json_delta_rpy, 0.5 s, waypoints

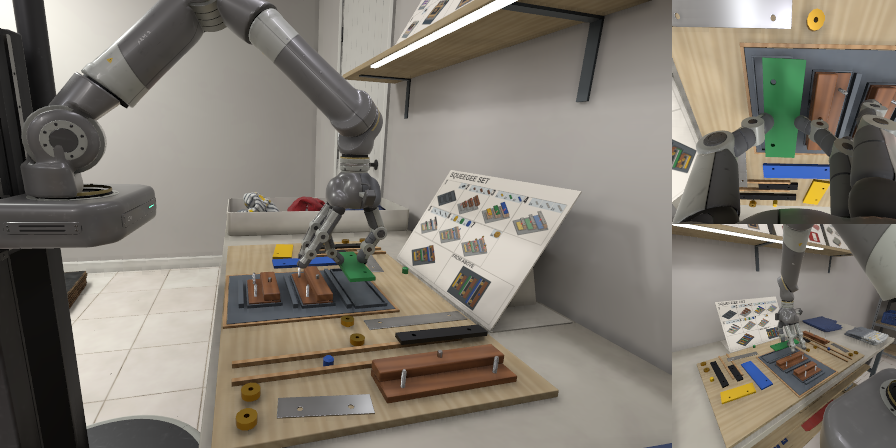R 605 -60 103, 1 1 -100, -100 -7 -1, 27, tips 0 -26 176, 30 106 172, 0 24 178, -30 98 175. Base. Camera 449 -776 341, 16 96 -23, 99 -16 4

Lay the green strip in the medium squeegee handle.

{"arm": {"position": {"x": -102.9, "y": 8.0, "z": -1.1}, "rotation": {"roll": -0.4, "pitch": 0.6, "yaw": -0.4}, "grip": 0.08, "thumb": {"thumb_x": 0.0, "thumb_y": 7.1, "thumb_z": -2.0}, "index": {"index_x": 0.0, "index_y": 1.1, "index_z": -0.4}, "middle": {"middle_x": 0.0, "middle_y": -11.7, "middle_z": -3.9}, "ring": {"ring_x": 0.0, "ring_y": -3.3, "ring_z": 1.1}}}
